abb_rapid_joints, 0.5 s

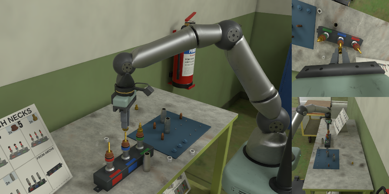R joints -28 29 24 82 -12 71 -149, 440 393 1020, 0 0 -100, -37 93 0, 10. Torso joints 462. Base. Camera -137 1036 1525, 55 -72 -42, -79 -61 2
MoveAbsJ [-28.4,29.3,23.6,82.4,-12.1,71.0,-148.7], vmax, fine, tool0;
g_MoveTo 10.3;
Set_torso [461.7];
Set_base [0.0,0.0,0.0];

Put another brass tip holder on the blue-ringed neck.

MoveAbsJ [-28.4,29.4,23.6,82.9,-12.2,70.3,-148.4], vmax, fine, tool0;
g_MoveTo 0.0;
Set_base [0.0,-0.2,0.0];
